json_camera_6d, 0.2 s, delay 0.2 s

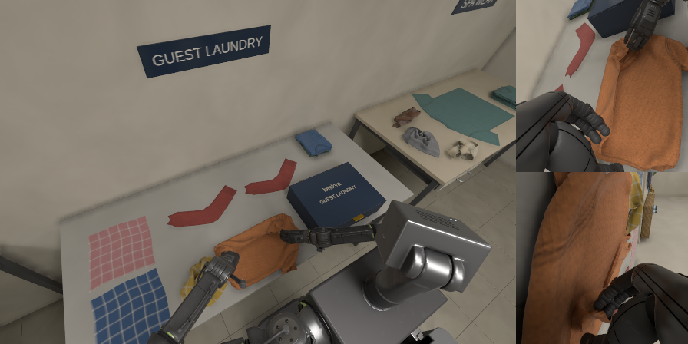R 144 305 1154, -33 -10 94, -91 29 -29, 27, tips 13 19 104, 17 59 106, 4 59 105, -10 59 103, -23 61 92. L -95 364 878, -9 73 68, -27 64 -72, 31, tips 13 -18 104, 18 -61 105, 3 -61 105, -11 -62 102, -23 -63 91. Base. Camera 1116, 5 -64 -77
{"right": {"position": [0.144, 0.305, 1.154], "rotation": [0.239, 0.953, 0.187, -0.913, 0.286, -0.291], "gripper": 0.027, "thumb": [0.013, 0.019, 0.104], "index": [0.017, 0.059, 0.106], "middle": [0.004, 0.059, 0.105], "ring": [-0.010, 0.059, 0.103], "little": [-0.023, 0.061, 0.092]}, "left": {"position": [-0.095, 0.364, 0.878], "rotation": [0.960, 0.244, -0.140, -0.268, 0.638, -0.722], "gripper": 0.031, "thumb": [0.013, -0.018, 0.104], "index": [0.018, -0.061, 0.105], "middle": [0.003, -0.061, 0.105], "ring": [-0.011, -0.062, 0.102], "little": [-0.023, -0.063, 0.091]}, "base": [0.000, 0.000, 0.000]}

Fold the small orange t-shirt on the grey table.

{"right": {"position": [0.160, 0.306, 1.114], "rotation": [0.249, 0.956, 0.158, -0.915, 0.285, -0.286], "gripper": 0.027, "thumb": [0.013, 0.020, 0.104], "index": [0.017, 0.059, 0.105], "middle": [0.004, 0.058, 0.105], "ring": [-0.011, 0.059, 0.102], "little": [-0.023, 0.060, 0.092]}, "left": {"position": [-0.095, 0.364, 0.878], "rotation": [0.960, 0.244, -0.140, -0.268, 0.639, -0.722], "gripper": 0.031, "thumb": [0.013, -0.018, 0.104], "index": [0.018, -0.061, 0.105], "middle": [0.003, -0.061, 0.105], "ring": [-0.011, -0.062, 0.102], "little": [-0.023, -0.064, 0.091]}, "base": [0.000, 0.000, 0.000]}
